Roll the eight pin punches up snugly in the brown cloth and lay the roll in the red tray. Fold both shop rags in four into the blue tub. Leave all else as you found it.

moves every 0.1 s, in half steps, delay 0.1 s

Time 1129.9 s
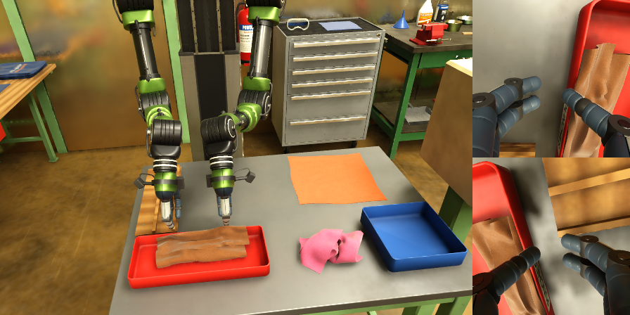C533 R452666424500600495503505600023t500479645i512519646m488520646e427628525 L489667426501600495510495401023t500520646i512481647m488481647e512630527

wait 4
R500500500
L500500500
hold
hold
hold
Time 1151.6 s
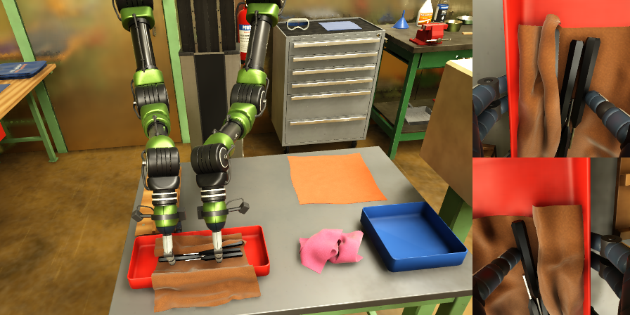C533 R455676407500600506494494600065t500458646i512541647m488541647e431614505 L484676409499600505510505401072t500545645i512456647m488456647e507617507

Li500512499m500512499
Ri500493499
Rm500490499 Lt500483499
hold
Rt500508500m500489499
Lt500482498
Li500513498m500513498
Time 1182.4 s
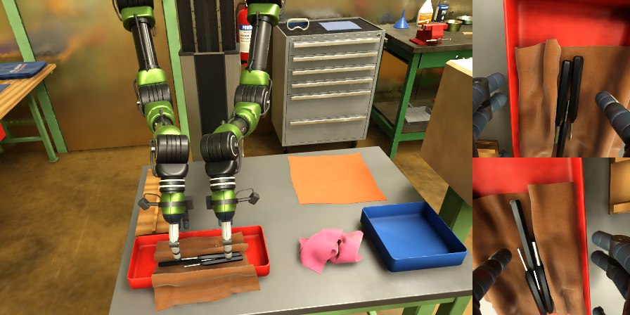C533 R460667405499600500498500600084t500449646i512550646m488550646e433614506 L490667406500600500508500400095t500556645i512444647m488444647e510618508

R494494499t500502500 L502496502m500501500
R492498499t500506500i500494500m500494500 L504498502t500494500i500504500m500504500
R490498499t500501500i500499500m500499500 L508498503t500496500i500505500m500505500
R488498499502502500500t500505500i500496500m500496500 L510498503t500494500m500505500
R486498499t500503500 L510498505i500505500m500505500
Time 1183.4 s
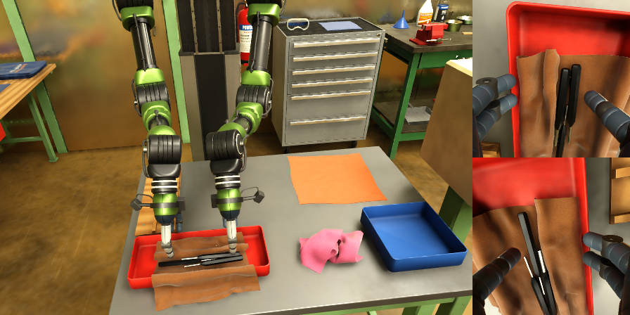C533 R455666404499600501499499600065t500459646i512541646m488541646e432613505 L493666407500600501508501400071t500544645i512455647m488456646e511619508

R478498500t500501500i500499500m500499500 L516498505502500502500i500505500m500505500
R478498498t500504500i500497500m500497500 L516498505i500502500m500502500
R476500498t500503500i500497500m500497500 L518498504t500494500i500504500m500504500
R476500498i500498500m500498500 L516500505t500495500i500505500m500505500
R476498498t500506499i500495499m500495499 L516500505t500496500i500505500m500505500
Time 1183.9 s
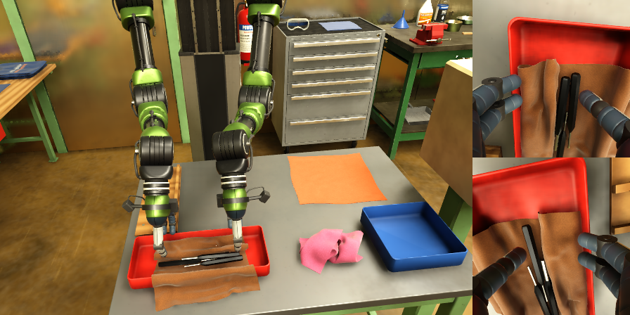C533 R451666403500600502499498600054t500465645i512536646m488536646e430613504 L497666407499600502508502400059t500537645i512461647m488462647e513619508

R476498498502500500500t500505500i500495500m500495500 L516500505t500495500i500505500m500505500
R478498498 L516500503502500500500i500505500m500505500
R480500498502502500500t500503501i500496501m500496501 L514500503t500495500i500505500m500505500
R482500500i500496500m500496500 L514500503i500505500m500505500
R482500500t500502500i500498500m500498500 L514500505i500502500m500502500
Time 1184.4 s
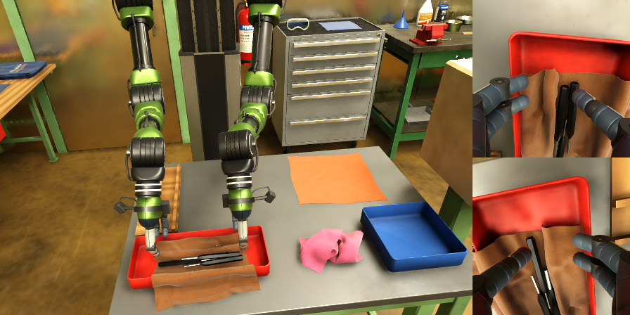C533 R447666402500600503500497600042t500471646i512530647m488530647e428613503 L500667407499600503508503400045t500531645i512468647m488469647e514620508

R482500500t500507498i500495499m500495499 L512500505t500494499i500505499m500504499
R484500499t500505500i500495500m500495500 L510498505502500500500t500495500i500505500m500505500
R486500499502500500500 L508498503t500496500i500505500
R488500499t500503501i500496501m500496501 L508500503t500496500i500504500m500504500
Ri500496500m500496500 Lt500496500i500505500m500505500
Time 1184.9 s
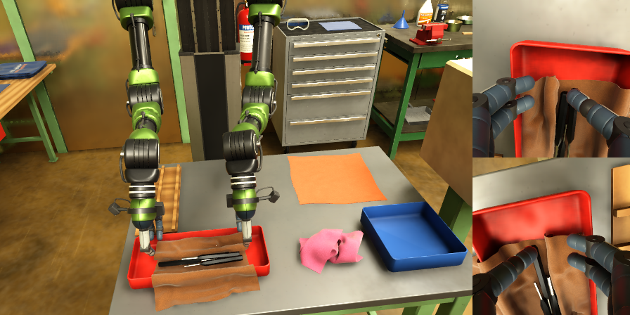C533 R443667402500600504500496600031t500476645i512524646m488524646e427612503 L502667408499600504508504400033t500525645i512475647m488475647e515620509

R494500499502502500500t500503499i500498499m500498499 L504502502t500499500i500501500m500501500
R498502500t500501500i500498500m500498500 L502502502502500500500t500497499i500503499m500503499
R498504500i500501500m500501500 L502506502t500499500i500503500m500502500
R500510500502500502500t500503499i500498500m500498500 L500510500504500500500t500498500i500502500m500502500
R500512500t500499500 L500512500t500495499i500504499m500504499
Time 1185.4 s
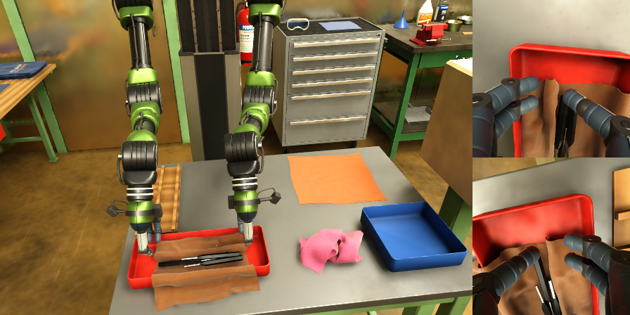C533 R442668401500600505501495600025t500479645i512522646m488522646e426611501 L503668408500600505508505400025t500521645i512479646m488479646e515620508

R500512500504500500500t500503499 L500512500t500501500i500499500m500499500
R500510502t500499500 L500510500502500500500t500498500i500503500m500502500
R498506502502500500500 Lt500502501i500499501m500499501
Rt500498501
hold
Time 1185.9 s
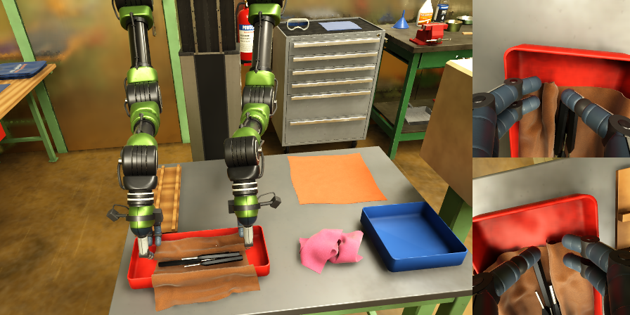C533 R442670401500600507501493600023t500480645i512520646m488520646e427610500 L503670407500600507508507401022t500520645i512481646m488481646e515619507

R500498502
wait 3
R500500502 L500502502
R500502502502500500500 L500504502502500500500i500501500
R500508504 L498508502
R502512504 L498512502502500502500
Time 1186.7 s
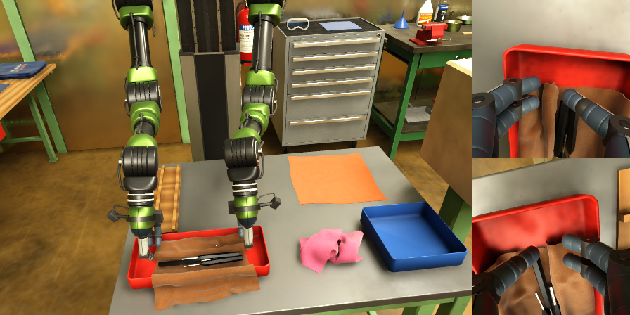C533 R443670401499600508501492600024t500479646i512520646m488520646e427610500 L503671407500600507508507401023t500520645i512480647m488480647e515619507

R503518506502500500500 L498516502
R503518506502500500500 L498518502
R503518506504500500500 L496518502502500500500
R503518506t500501499i500501500 L496516504
R502514504t500501500i500500501 L496512502502500500500
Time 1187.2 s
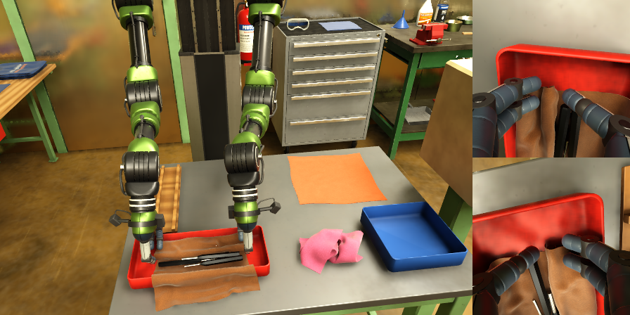C533 R443674401500600510501490600024t500479646i512520646m488519646e427609499 L502674407499600509508509401023t500520645i512481647m488480647e515618506

R503512506502500500500m500501501 L498510502
Ri500499500
hold
R500502504m500503502
Rt500501500m500502501
